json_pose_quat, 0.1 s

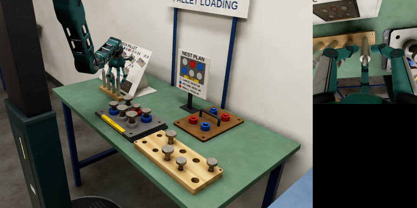R 446 227 937, 0 0 -100, -65 -76 0, 34, tips 0 -25 152, 21 12 153, -23 13 152. Base. Camera -387 -977 1511, 62 65 -45, 73 -68 1
{"arm": {"position": [0.446, 0.227, 0.937], "rotation": [0.001, -0.937, 0.349, -0.001], "gripper": 0.034, "thumb": [0.000, -0.025, 0.152], "index": [0.021, 0.012, 0.153], "middle": [-0.023, 0.013, 0.152]}, "base": [0.000, 0.000, 0.000]}

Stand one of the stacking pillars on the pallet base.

{"arm": {"position": [0.445, 0.226, 0.931], "rotation": [0.002, -0.937, 0.349, -0.002], "gripper": 0.028, "thumb": [0.000, -0.024, 0.152], "index": [0.021, 0.012, 0.152], "middle": [-0.022, 0.012, 0.152]}}
